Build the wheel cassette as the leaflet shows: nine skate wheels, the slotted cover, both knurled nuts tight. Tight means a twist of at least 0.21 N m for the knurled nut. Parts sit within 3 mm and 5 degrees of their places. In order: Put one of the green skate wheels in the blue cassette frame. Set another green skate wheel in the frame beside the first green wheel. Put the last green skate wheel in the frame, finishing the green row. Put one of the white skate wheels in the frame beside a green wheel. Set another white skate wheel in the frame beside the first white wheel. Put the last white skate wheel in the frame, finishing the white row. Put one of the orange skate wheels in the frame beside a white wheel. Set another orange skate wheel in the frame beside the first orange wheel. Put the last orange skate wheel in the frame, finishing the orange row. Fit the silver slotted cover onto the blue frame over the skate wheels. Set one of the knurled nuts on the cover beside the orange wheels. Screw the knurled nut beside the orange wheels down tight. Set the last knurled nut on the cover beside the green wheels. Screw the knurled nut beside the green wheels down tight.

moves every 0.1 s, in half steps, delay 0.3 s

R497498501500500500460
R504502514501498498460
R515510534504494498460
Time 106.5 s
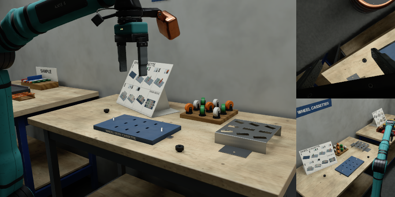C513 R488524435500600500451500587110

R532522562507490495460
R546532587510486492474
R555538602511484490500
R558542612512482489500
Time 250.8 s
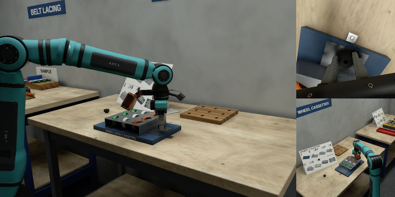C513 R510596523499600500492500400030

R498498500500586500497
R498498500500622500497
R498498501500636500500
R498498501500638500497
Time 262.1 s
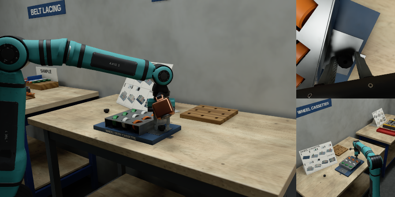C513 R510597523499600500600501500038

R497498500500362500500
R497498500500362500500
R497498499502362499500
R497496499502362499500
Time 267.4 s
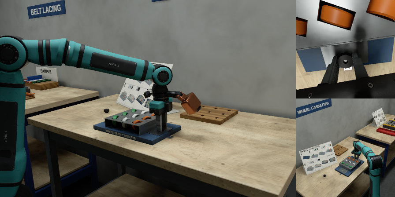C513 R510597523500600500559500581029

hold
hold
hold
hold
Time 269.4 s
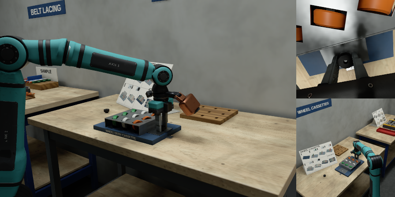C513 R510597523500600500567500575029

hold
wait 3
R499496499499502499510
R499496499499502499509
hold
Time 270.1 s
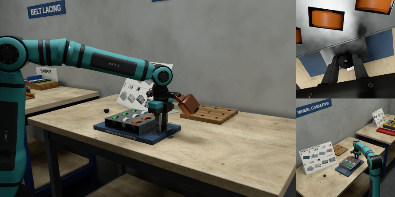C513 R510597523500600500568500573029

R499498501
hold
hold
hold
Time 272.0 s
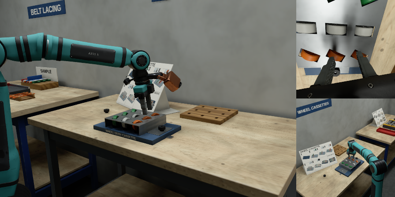C513 R494582543515599505532491594048

R426500590503454484500
R427500589504456484500
R425500589503456484500
R427500591505456485500
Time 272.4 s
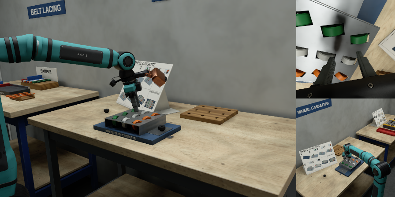C513 R482582558522597511505488599048

R425500590504454485500
R426502591505454485500
R426500590505454485500
R425500591503456486500
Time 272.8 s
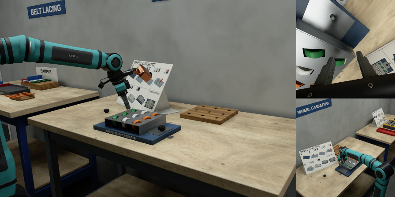C513 R469583574527594519477487597048

R425500589503456485500
R425500591504456485500
R424500591505454486500
R425500592505454485500
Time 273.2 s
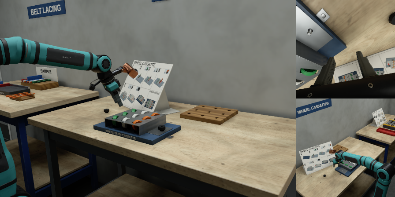C513 R457583590530591528451490587048

R426502589504454486500
R433514586504456485500
R445528579504458486500
R464542563504466489500
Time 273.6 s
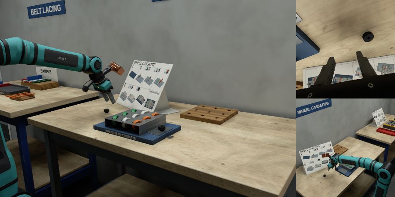C513 R444584605529588537429494570048

R483544542503474492500
R495530521502484495500
hold
hold
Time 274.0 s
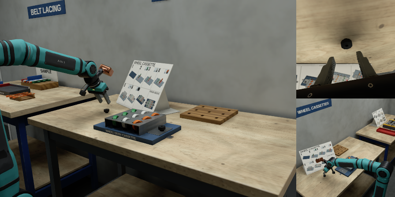C513 R435589618527585545414500552048

hold
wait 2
R501498498
hold
R501498496
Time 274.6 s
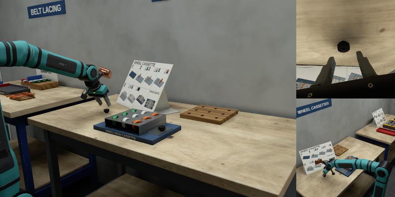C513 R435592620526585546412501547048

hold
hold
hold
R501508502500508500500
R503518503501516502500
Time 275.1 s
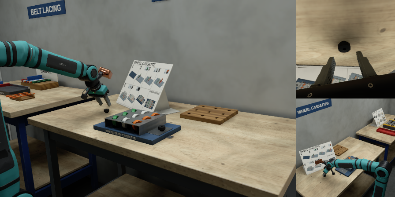C513 R436592620526585546412501547048

R504528505501522502500
R504532505501524502500
R503536503
R503536503
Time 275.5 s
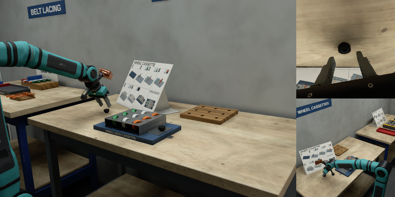C513 R436594620528585545415500552048

R503526501502502499500
hold
hold
R497498499500500500460
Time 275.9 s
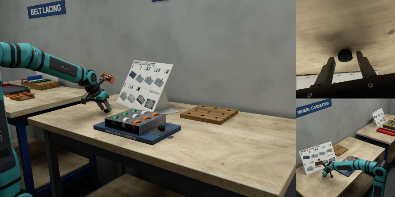C513 R437600621531585543420500559048

R497498499500500500460
R499498498500500500460
R499496498500500500490
R499496498500500500490
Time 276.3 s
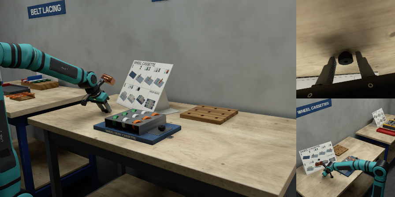C513 R437601621531585543420500560033

R499496498500500500490
R499498498
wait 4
R499474498
R500450496
R506420478500504500500
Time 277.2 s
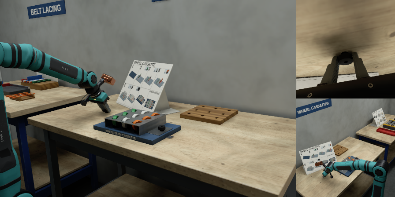C513 R437601622531585543420500560030

R513412455500508500500
R523422424500510500500
R530446398500512500500
R537464383499512498500
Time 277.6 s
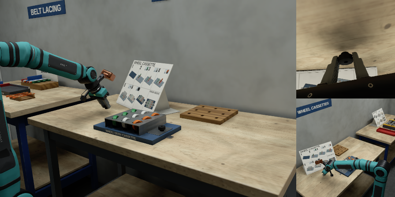C513 R437593620532585542420500561030

R539472376499512498500
R540472373499512498500
R541472374499512498500
R539476373499512498500
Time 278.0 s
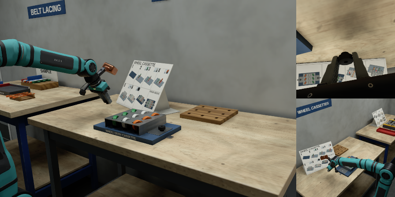C513 R443584603535585540425499566030

R538484378497512499500
R532514394497510499500
R526546418497510499500
R515566450
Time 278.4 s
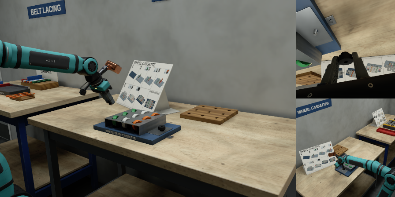C513 R449580582537584538429500570030

R507564474500506500500
R502540492
hold
hold
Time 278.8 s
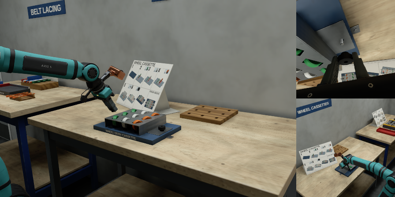C513 R454587569539585536433500574030

hold
R497498500
hold
R497500500
R497502500
R496506498
R497510500
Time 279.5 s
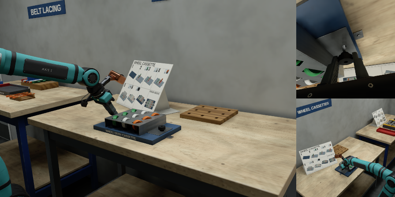C513 R454591569540585535434500575030

R497512500
R499512498
R499512498
R499510498
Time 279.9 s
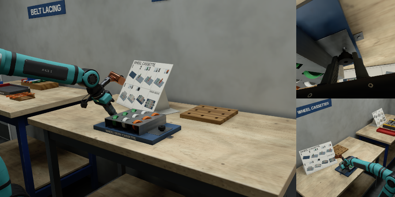C513 R454592569540585535434500575030

hold
hold
R497500500500500500510
R497500500500500500508
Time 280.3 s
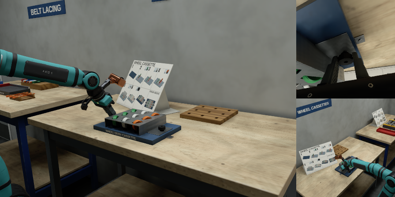C513 R454595569540585535434500575030

R497500500498500501500
R499498498495500506500
R499500498488500514500
R499500498481500521500
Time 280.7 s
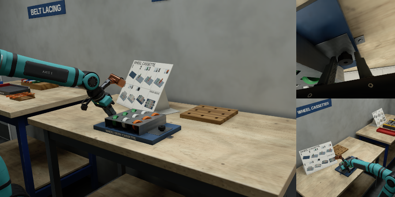C513 R454595569540585535434500575038

R499502498476500528500
R498500497471500532500
R498500497470500534500
R497498497470500533500
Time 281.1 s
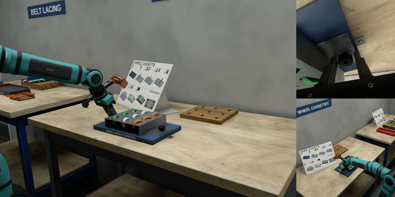C513 R454595569532590529434500575038

R496498498471500534500
R496498498475500529500
R497498497479496524500
R497498497486466514500
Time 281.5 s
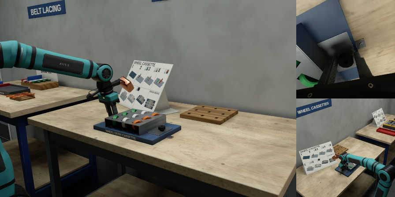C513 R453596568514598512433500575038

R499498499492428506500
R499498499497398503500
R499498498500388500500
R499498498500386500500
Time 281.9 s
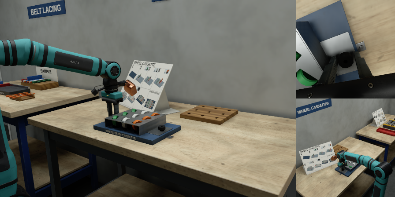C513 R453595568501600501426500568038

R499498498500388500500
R500498498500396500500
R500498500500412500500
R498498500500442500500
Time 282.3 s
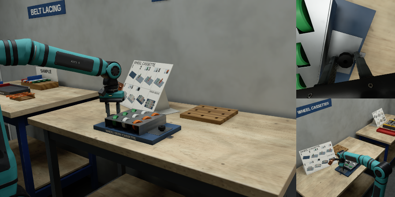C513 R453596568500600500400500508038

R498498499
hold
hold
hold
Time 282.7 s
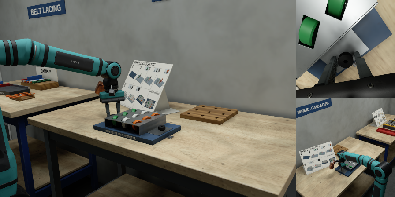C513 R453596568501600500408501461038

R498498499500500500489
hold
hold
hold
R498498499502520501496
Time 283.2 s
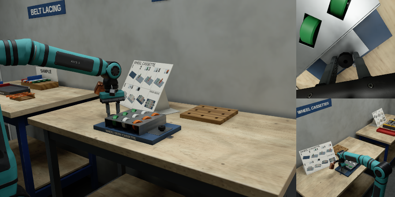C513 R453596568500600500408500460030

R498498499502560501500
R499498497500598500500
R499498497500620500500
R498498498500626500500
R498498498500628500500
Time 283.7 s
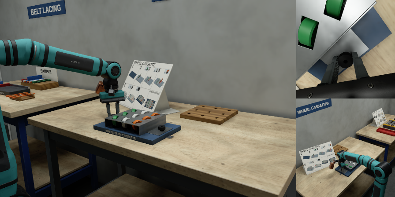C513 R453596568500600500404500470030

R498498499500628500500
R499498498500628500500
R499498498500628500500
R499500499500628500500
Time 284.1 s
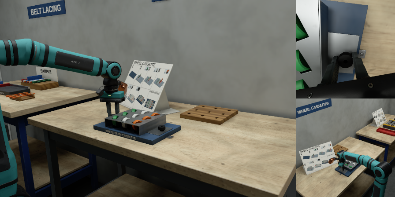C513 R453596568500600500409500542030

R498500499500628500500
R498500499500628500500
R498500500500630500500
R498500498498630500500
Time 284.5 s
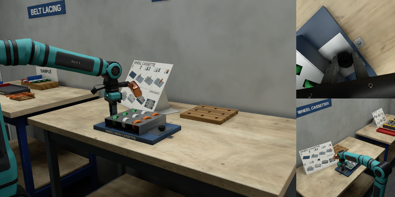C513 R453596568500600500464500593030

R498500498498628498500
R497500499497628499500
R497500499500628500500
R499500499500628500500
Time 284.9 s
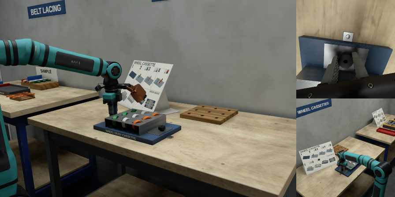C513 R453596568500600500539500592030

R498500499500628500500
R498500499500628500500
R498500500500622500500
R498500500500608500500
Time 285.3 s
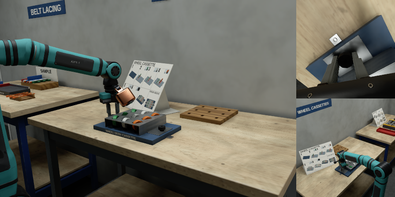C513 R453596568500600500592500539030

R498500500500582502500
R498500501501548502500
R499500498501520502510
R499500498500504500508
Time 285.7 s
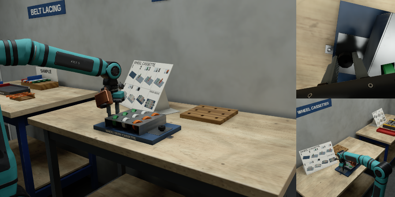C513 R453596568500600500595499468030

hold
hold
R497498499500478500500
R498498501500436500500
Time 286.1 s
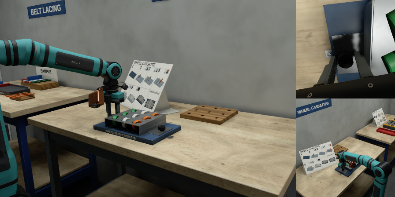C513 R453596568500600500586500448038

R498498501500394500500
R499498498500370500500
R500498498500362500500
R498498498500362500500
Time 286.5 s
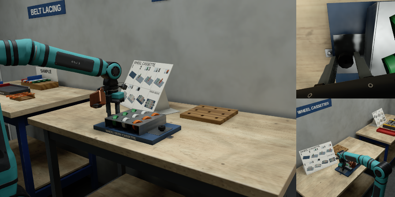C513 R453596568500600500591500460038

R498498500500360500500
R498496499502362501500
R499496497503362499500
R500496497501362499500
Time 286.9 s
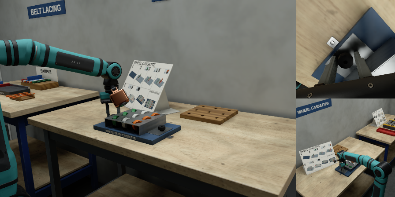C513 R453596568500600499593501537038

R499498498502362499500
R497498499500362500500
R498498498502362500500
R498498498502362500500
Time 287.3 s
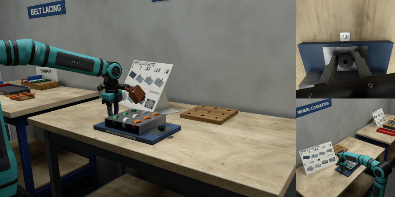C513 R453596568500600500536500593038

R499498498502362501500
R500498500500362500500
R500498500500362500500
R499498498500362500500
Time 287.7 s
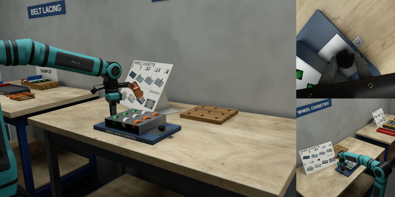C513 R453596568500600500455500590038

R499498498501362502500
R499498498501362502500
R500498500502362502500
R498498500502360500500
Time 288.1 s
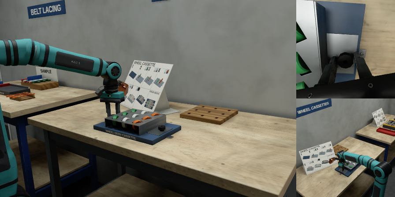C513 R453596568500600499404500528038

R498498499500360500500
R498498499500362500500
R499498499500362500500
R499498498500362500500
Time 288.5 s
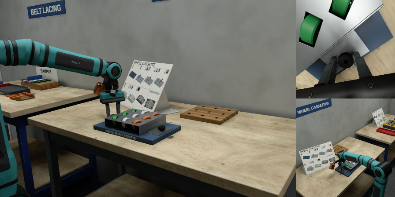C513 R453596568500600500415500448038

R499498498500368500500
R500498498498384500500
R500498498498412500500
R498498498498450500500
